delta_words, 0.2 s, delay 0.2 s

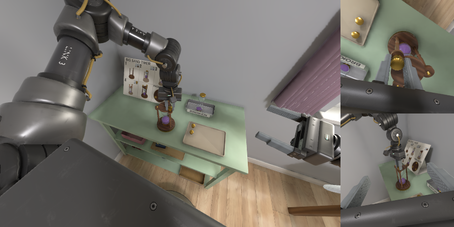R 285 266 201, -76 7 65, 64 -8 76, 110. L -1 446 432, 0 100 0, -100 0 8, 24. Camera 1450, 0 75 66, 100 0 0

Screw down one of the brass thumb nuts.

R right 0 L up 1 ccw 12 open 15
